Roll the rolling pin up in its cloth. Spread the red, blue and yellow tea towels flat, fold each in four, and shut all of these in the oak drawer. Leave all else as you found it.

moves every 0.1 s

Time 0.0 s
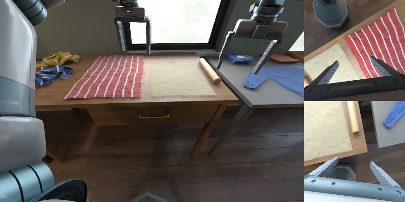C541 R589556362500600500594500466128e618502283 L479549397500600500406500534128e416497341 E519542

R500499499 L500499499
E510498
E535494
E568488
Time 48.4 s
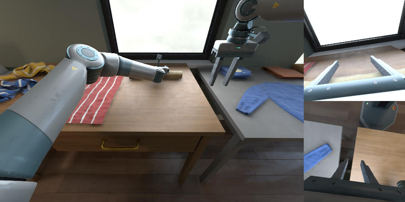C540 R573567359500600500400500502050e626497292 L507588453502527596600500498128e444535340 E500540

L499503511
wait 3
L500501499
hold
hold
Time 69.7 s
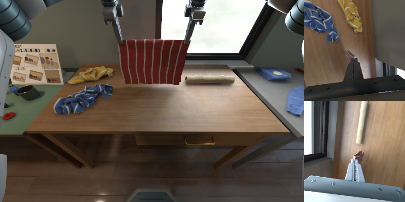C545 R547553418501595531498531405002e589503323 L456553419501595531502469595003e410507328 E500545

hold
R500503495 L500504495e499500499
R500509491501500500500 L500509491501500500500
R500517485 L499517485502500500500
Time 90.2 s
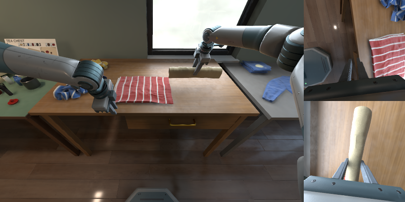C545 R574604427501595531499531405047e604528327 L451611345500596528502472596020e370522313 E500545

B492495500
B493496500
B494496500
B496497500
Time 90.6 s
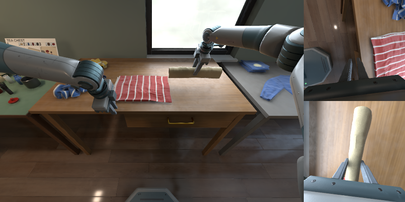C545 R574604427501595531499531405047e604528327 L451611345500596528502472596020e370522313 E500545

B497498500
B498499500
hold
B499499500
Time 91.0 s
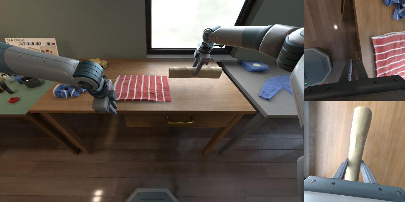C545 R574605427501595531499531405047e604528327 L451611345500596528502472596020e370522313 E500545

B498499500
B496498500
B495497500
B494496500
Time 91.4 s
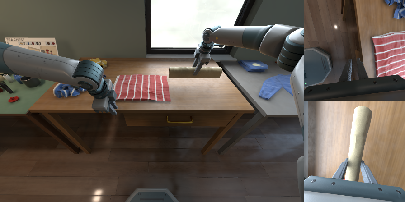C545 R574604427501595531499531405047e604528326 L451611345500596528502472596020e370522313 E500545

B493496500
B492495500
B492495500
B492495500
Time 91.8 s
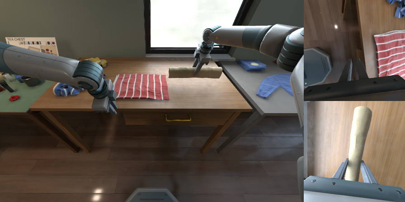C545 R574604427501595531499531405047e604528327 L451611345500596528502472596020e370522313 E500545

B492495500
B491495500
B491495500
B492495500
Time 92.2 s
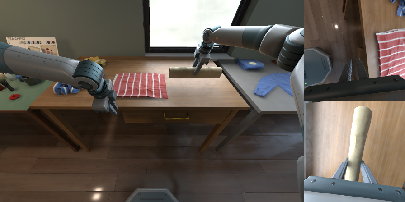C545 R574605427501595531499531405047e604528326 L451611345500596528502472596020e370522313 E500545

B494495500
B495496500
B495497500
hold
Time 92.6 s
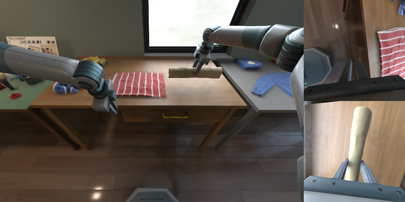C545 R574605427501595531499531405047e604528326 L451611345500596528502472596020e370522313 E500545

B498499500
hold
B499499500
B498499500
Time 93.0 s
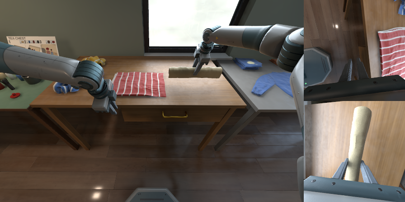C545 R574604427501595531499531405047e604528327 L451611345500596528502472596020e370522313 E500545

B496498500
B495497500
B494496500
B493496500
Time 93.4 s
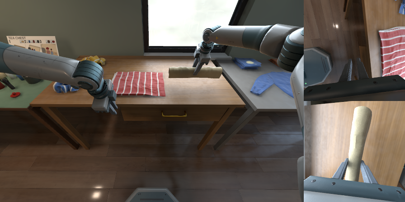C545 R574604427501595531499531405047e604528326 L451611345500596528502472596020e370522313 E500545

B492495499
B492495499
B492495500
B491495501
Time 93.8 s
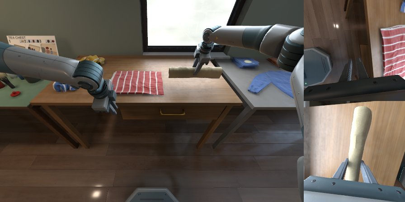C545 R574604427501595531499531405047e604528327 L451611345500596528502472596020e370522313 E500545

B491495500
B492495500
B493495500
B493495500
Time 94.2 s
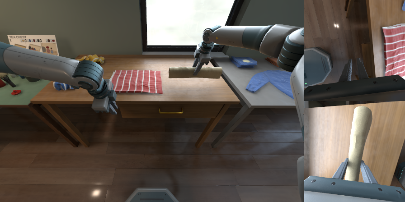C545 R574604427501595531499531405047e604528327 L451611345500596528502472596020e370522313 E500545

B494496500
B495497500
B496498500
B497499500
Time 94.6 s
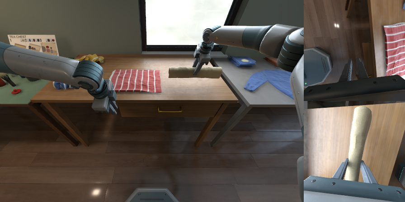C545 R574604427501595531499531405047e604528327 L451611345500596528502472596020e370522313 E500545

hold
B499499500
hold
B497498500
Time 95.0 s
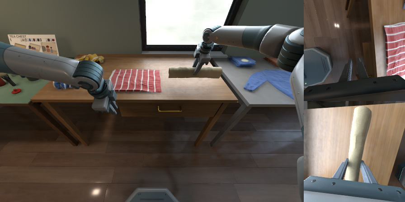C545 R574605427501595531499531405047e604528327 L451611345500596528502472596020e370522313 E500545

B495497500
B494496500
B494496500
B493496500
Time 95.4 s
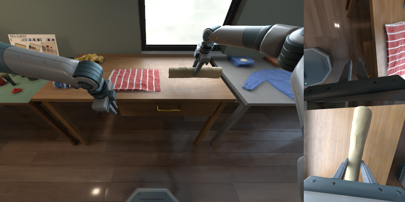C545 R574604427501595531499531405047e604528327 L451611345500596528502472596020e370522313 E500545

B492495500
B491495500
B491495500
B491495500
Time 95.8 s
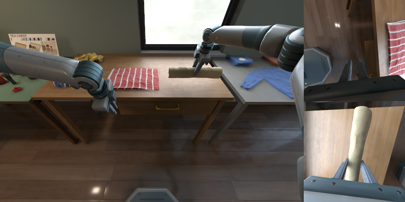C545 R574604427501595531499531405047e604528327 L451611345500596528502472596020e370522313 E500545

B492494500
B492495500
B493496500
B494496499
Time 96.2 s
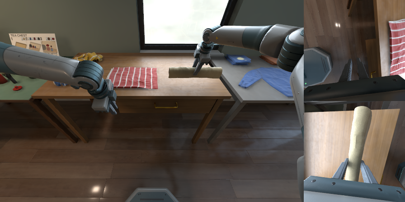C545 R574605427501595531499531405047e604528327 L451611345500596528502472596020e370522313 E500545

B495496500
B495497500
hold
hold
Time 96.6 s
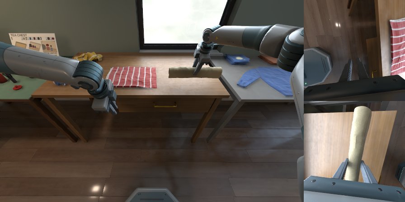C545 R574604427501595531499531405047e604528327 L451611345500596528502472596020e370522313 E500545

B499500500
B498499500
B497498500
B496497500
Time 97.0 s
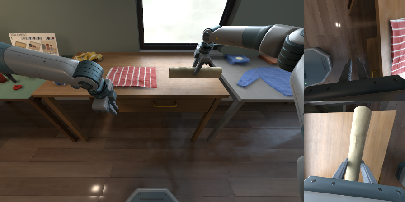C545 R574605427501595531499531405047e604528326 L451611345500596528502472596020e370522313 E500545

B495497500
B494496500
B493496500
B492495500
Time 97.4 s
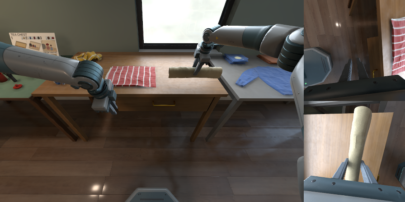C545 R574604427501595531499531405047e604528326 L451611345500596528502472596020e370522313 E500545

B492495500
B491494500
B491495500
B492495500
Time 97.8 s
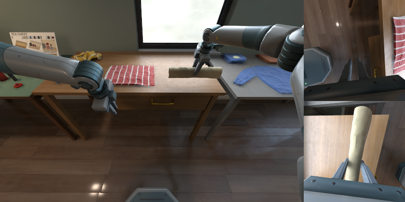C545 R574604427501595531499531405047e604528326 L451611345500596528502472596020e370522313 E500545

B492495500
B492495500
B493496500
B495497500
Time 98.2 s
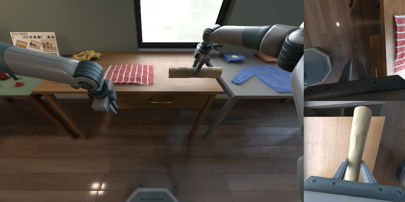C545 R574604427501595531499531405047e604528327 L451611345500596528502472596020e370522313 E500545

B496497500
B497498500
hold
B499500500
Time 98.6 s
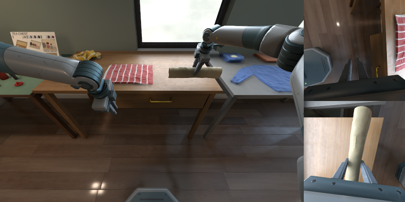C545 R574605427501595531499531405047e604528327 L451611345500596528502472596020e370522313 E500545

B498499500
B496497500
B494496500
B493496500
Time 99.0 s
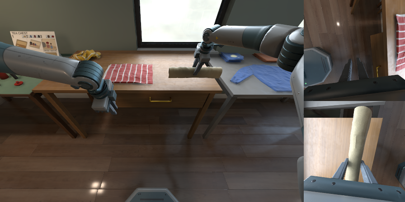C545 R574604427501595531499531405047e604528326 L451611345500596528502472596020e370522313 E500545

B492495500
B492495500
B493496500
B495497500
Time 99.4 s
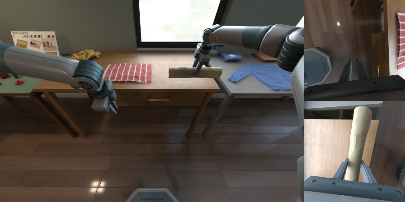C545 R574604427501595531499531405047e604528327 L451611345500596528502472596020e370522313 E500545

B497498500
hold
hold
hold
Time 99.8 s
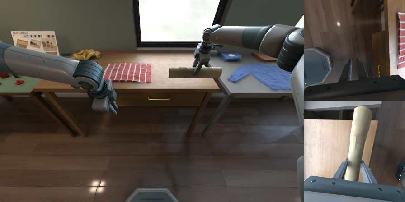C545 R574605427501595531499531405047e604528327 L451611345500596528502472596020e370522313 E500545

hold
hold
hold
hold
L506500505501500500516
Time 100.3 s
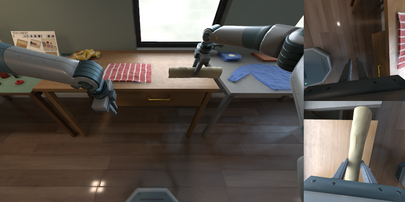C545 R574604427501595531499531405047e604528327 L451611345500596528502472596020e370522313 E500545

L513501512502500500500
L523503521503500500500
L530505528504500500500
L536507533505500500500
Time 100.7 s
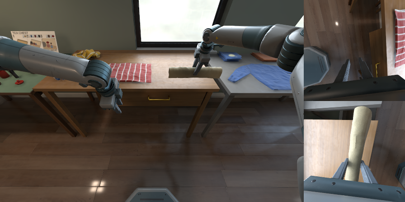C545 R574604427501595531499531405047e604528327 L457612351500595531502469595036e377523319 E500545

L539508535506500500500
L540510536506500499500e542509527
L540512536506500499500
L539513536506500499500
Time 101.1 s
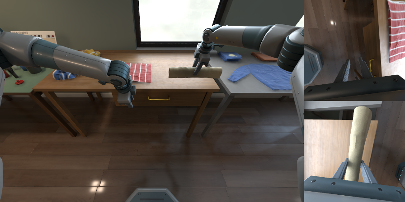C545 R574604427501595531499531405047e604528326 L471616363500593536501464593036e391525328 E500545

L539514536506501500500
L539515535506501500500
L539516534505501500500
L540518532505500499500e543519517
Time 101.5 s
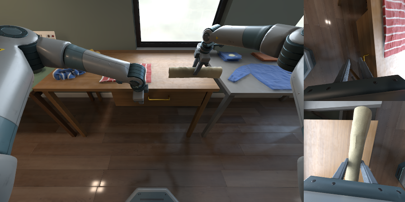C545 R574604427501595531499531405047e604528326 L485622376500591542502458591036e406531335 E500545

L541519531504500499500e544518515
L541521530504500499500
L540522529504500500500
L537525529504500500500
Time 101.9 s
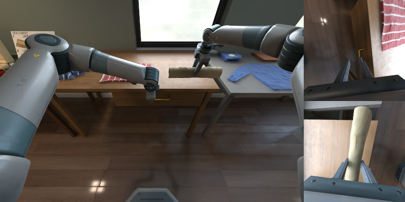C545 R574604427501595531499531405047e604528326 L499629387500589545502455589036e421537340 E500545

L533528530504500499500
L525532532504500499500
L517536532504500499500
L508537529
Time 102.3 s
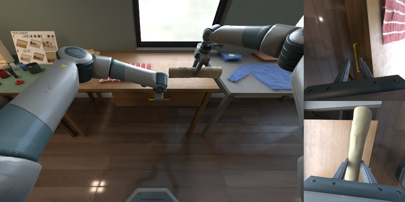C545 R574605427501595531499531405047e604528326 L509640398500587549501451587036e434548342 E500545

L502536524e516529500
L499531519
L498526514501501500500
L498521510
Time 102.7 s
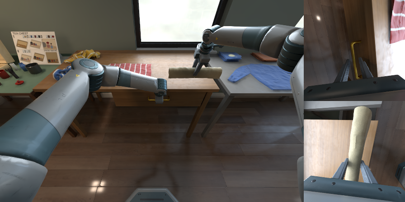C545 R574605427501595531499531405047e604528326 L510653405501587550501450587036e439557341 E500545

L499515507
L499508504
hold
hold
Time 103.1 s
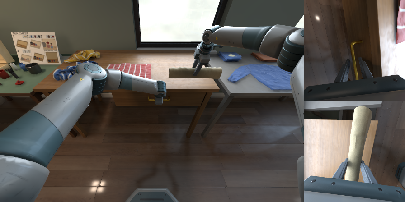C545 R574605427501595531499531405047e604528326 L510657407501587550502450587036e440561341 E500545

hold
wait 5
L498498499500500500464
hold
hold
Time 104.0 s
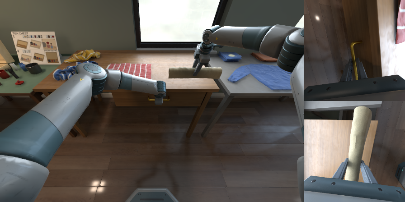C545 R574605427501595531499531405047e604528326 L510657407501587550502450587012e440561341 E500545

L499499498
hold
hold
L499499495
L499499492
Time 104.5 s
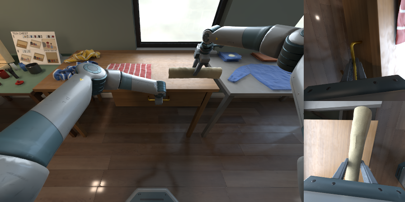C545 R574605427501595531499531405047e604528326 L510657407501586550501450586012e439561341 E500545

L499499486
L499499480
L499499472
L499499467
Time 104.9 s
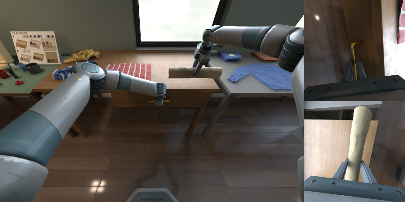C545 R573605426501595531499531405047e604528325 L510657402501586551501449586012e438560341 E500545

L499499464
L499499463e494497500
L499500463e495496500
L499500462e496497500
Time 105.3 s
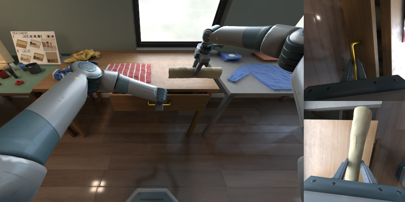C545 R573605426501595531499531405047e604528326 L510657393501586551501449586012e435559341 E500545

L499500462e496499500
L499500462e497500500
L499500462e498500500
L499500462e499500500
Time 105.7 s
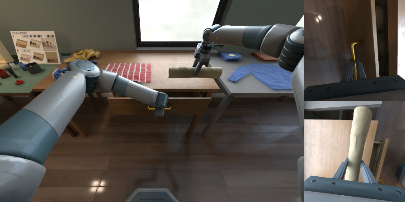C545 R573605426501595531499531405047e604528326 L510656382501586552501448586012e434558341 E500545

L499500461e500501500
L499500461e500501500
L499500461
L499500462
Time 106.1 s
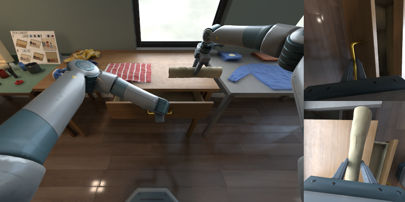C545 R573605426501595531499531405047e604528326 L509656372501586552501448586012e434558341 E500545

L498500461
L498500461
L498500462
L499500464
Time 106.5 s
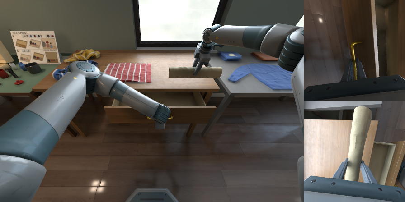C545 R573605426501595531499531405047e604528326 L509656362501586552501448586012e434559341 E500545

L499500468e506502500
L499500471e507501500
L499500476
L498500479
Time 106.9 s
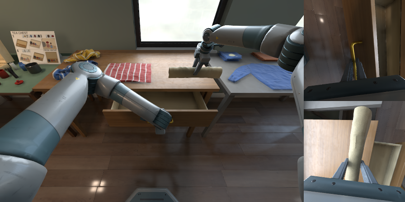C545 R574605426501595531499531405047e604528326 L509656355501586551501449586012e435560341 E500545

hold
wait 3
L499500491
L499500490
L499500488
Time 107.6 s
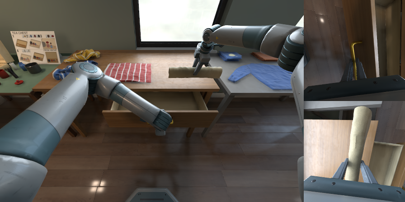C545 R574605426501595531499531405047e604528326 L509656354501586551501449586012e436560341 E500545

L499500487
L498500487
L498500488
hold
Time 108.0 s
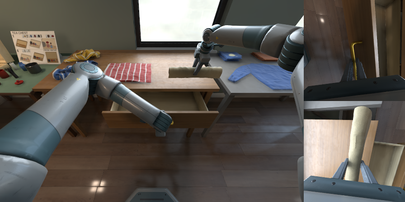C545 R573605426501595531499531405047e604528326 L509656352501586551501449586012e436560341 E500545

hold
hold
L499500488
L499500485
L498500481
